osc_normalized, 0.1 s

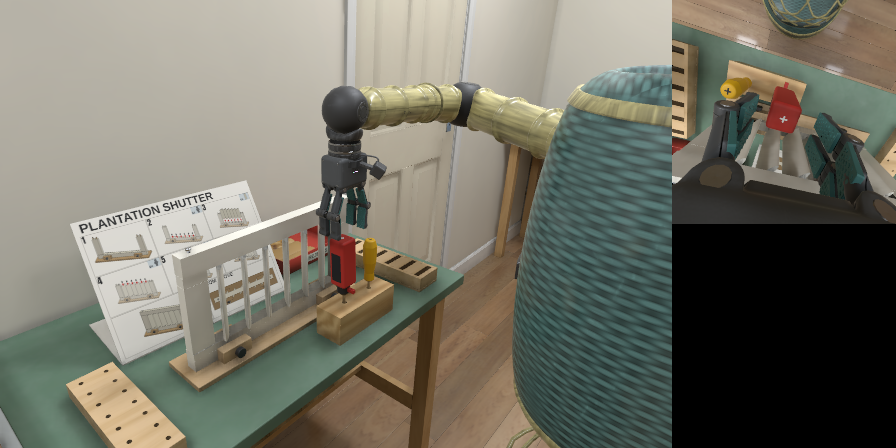R 556 -74 257, 0 0 -100, 19 98 0, 69. Base. Camera 113 673 623, 48 -78 -39, -85 -53 0

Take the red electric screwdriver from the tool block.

[0.002, -0.004, -0.123, -0.004, 0.011, -0.007, -0.23, 0.000, 0.000, 0.000]
